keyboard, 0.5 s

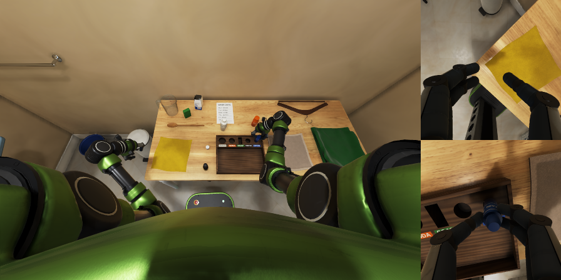R 335 872 448, 5 100 -1, 99 -5 -13, 18, tips 0 -17 145, 12 18 146, -12 17 146. L -414 736 280, -14 98 16, 76 0 65, 36, tips 0 27 145, 12 -25 147, -12 -25 147. Base. Camera 970, 0 90 44, 100 0 0

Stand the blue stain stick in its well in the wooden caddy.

R> f11 x15
